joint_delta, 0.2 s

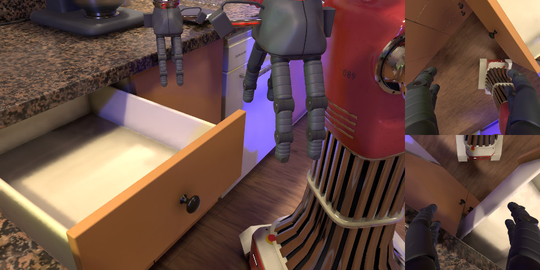R joints 123 27 -88 96 107 -98 -20, 538 -83 890, 0 0 -100, 0 100 0, 126, tips 18 -74 147, 18 74 147, -18 74 147, -18 -74 147. L joints 11 130 24 112 133 -90 122, 423 355 984, 0 0 -100, 0 -100 0, 126, tips 18 74 147, 18 -74 147, -18 -74 147, -18 74 147. Torso joints 205. Camera 576 725 1198, -13 -84 -53, -99 15 0

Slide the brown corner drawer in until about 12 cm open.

R500500500499501499500500
